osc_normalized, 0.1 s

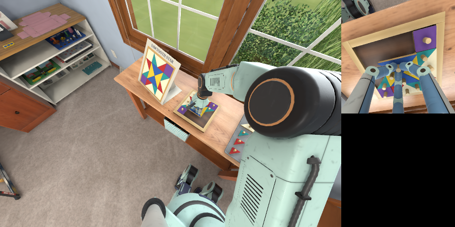R 403 323 56, -1 0 -100, 71 70 -1, 7, tips 0 -11 146, 10 6 146, -10 6 146. Base. Camera 32 247 689, 35 27 -90, 60 -80 0

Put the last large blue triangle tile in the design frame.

[0.003, -0.002, -0.014, 0.000, 0.000, 0.000, 1.00, 0.000, 0.000, 0.000, 0.000, 0.000, 0.000, 0.000, 0.000, 0.000, 0.000, 0.000, 0.000]
